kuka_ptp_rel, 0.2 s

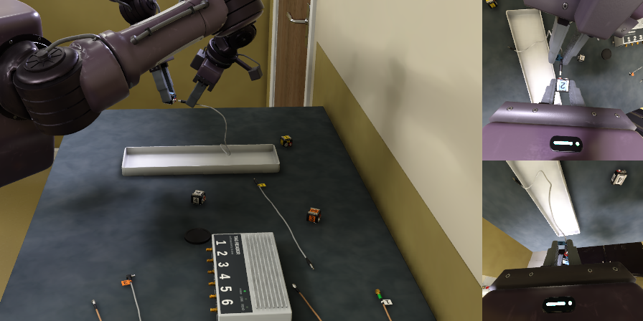R joints 110 15 -121 69 -44 48 40, 584 14 196, -13 50 -86, -87 -47 -14, 17. L joints 120 29 -126 92 -43 34 -78, 549 59 201, 2 -40 -91, -87 -46 19, 24. Torso joints 765. Base. Camera -409 -957 734, 69 57 -45, 65 -76 2

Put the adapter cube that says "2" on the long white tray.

R: PTP_REL {A1 -0.53, A2 0.11, A3 0.36, A4 -0.31, A5 0.21, A6 0.40, A7 0.15}
R: GRIP(0.4)
L: GRIP(0.2)
